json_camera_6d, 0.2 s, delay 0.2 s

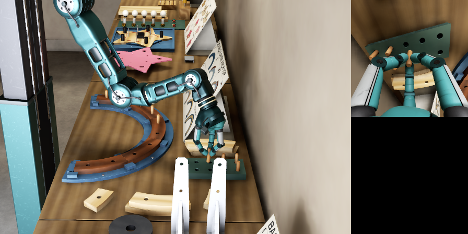R 110 110 1670, -1 89 45, -71 -32 63, 8, tips 0 -12 152, 9 5 152, -12 7 152. Base. Camera 1788, 2 -89 -45
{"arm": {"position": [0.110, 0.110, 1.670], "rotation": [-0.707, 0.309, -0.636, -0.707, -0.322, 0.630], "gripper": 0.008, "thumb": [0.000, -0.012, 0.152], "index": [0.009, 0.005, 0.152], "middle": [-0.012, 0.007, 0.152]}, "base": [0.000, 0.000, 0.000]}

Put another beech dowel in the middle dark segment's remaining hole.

{"arm": {"position": [0.041, 0.057, 1.739], "rotation": [-0.673, 0.323, -0.666, -0.740, -0.314, 0.595], "gripper": 0.000, "thumb": [0.000, -0.008, 0.149], "index": [0.003, 0.001, 0.148], "middle": [-0.006, 0.003, 0.149]}, "base": [0.000, 0.000, 0.000]}
